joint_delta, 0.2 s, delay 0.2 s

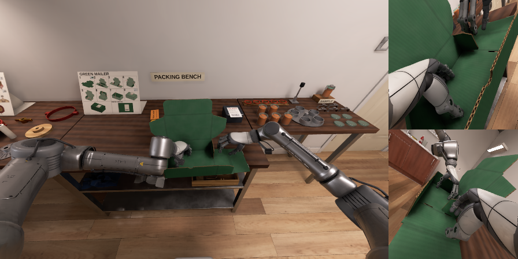R joints 29 48 -27 102 101 -61 -52, 599 -177 827, 7 39 -92, 14 91 39, 43, tips 14 21 134, 25 80 135, 6 80 136, -12 81 131. L joints 60 46 -87 118 25 -60 74, 573 42 798, 2 0 -100, -87 50 -2, 85, tips 10 0 134, 25 -101 136, 7 -102 135, -12 -102 131. Torso joints 680. Base. Camera 136 -3 1387, 75 -2 -66, -3 -100 0

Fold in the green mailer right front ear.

R451552562483636377351501t500500500i499501500m500500499r500500500 L493498497490498512497485t502490501i500500500m501497501r500500500 T499 B500500500
